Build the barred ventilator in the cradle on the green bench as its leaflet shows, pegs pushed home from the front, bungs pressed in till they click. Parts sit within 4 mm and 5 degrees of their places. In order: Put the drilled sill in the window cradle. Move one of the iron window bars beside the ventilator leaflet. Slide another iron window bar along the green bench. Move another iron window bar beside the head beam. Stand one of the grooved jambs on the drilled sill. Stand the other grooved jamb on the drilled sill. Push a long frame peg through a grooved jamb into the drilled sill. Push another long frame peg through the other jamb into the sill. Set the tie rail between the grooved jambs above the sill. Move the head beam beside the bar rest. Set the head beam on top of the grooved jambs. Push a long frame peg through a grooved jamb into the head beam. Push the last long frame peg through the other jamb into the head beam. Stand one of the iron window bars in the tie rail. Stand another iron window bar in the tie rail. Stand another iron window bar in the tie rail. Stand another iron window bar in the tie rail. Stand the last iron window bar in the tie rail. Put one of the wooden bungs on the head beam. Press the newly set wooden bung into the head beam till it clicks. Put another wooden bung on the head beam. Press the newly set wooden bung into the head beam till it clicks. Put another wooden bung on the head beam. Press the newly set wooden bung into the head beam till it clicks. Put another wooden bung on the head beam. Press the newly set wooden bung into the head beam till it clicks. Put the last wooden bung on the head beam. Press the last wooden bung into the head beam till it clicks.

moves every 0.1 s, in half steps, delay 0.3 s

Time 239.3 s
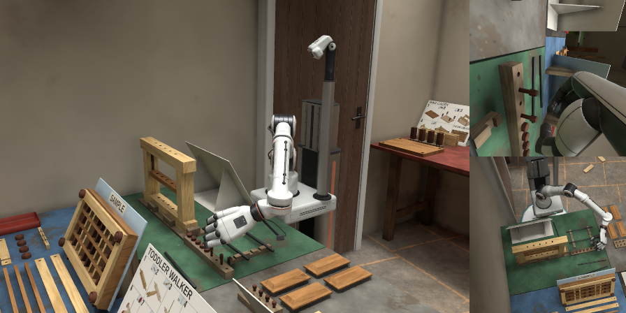C516 R477680607440557556433501426012t524543655i525591657m509562606r486557594l470556584e548593691

R500496504
R498496504
hold
hold
hold
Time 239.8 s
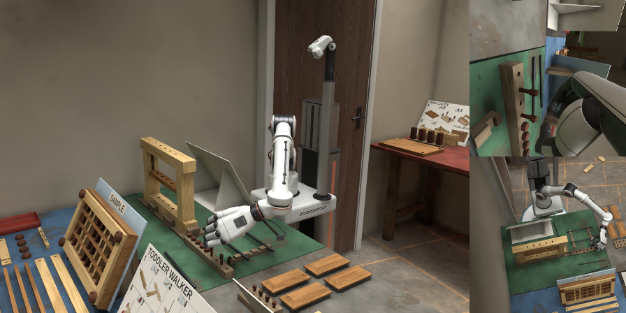C516 R478680607440557556433501426012t524543655i525591657m509562606r486557594l470556584e548593691

R495516509
R488534515
R486540516
R490528513498498502500
R495512509
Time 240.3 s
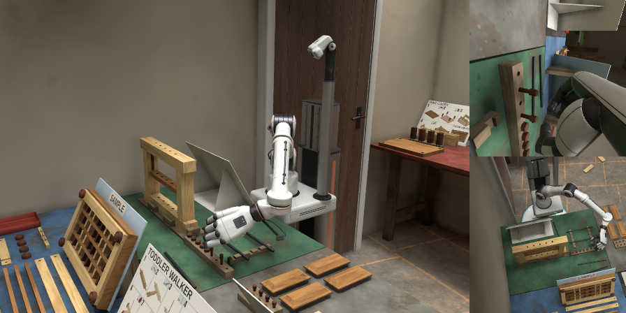C516 R477681608440557556433501426012t524543655i525591657m509562606r486557594l470556584e548593690

hold
hold
hold
Rt500505500i500495500
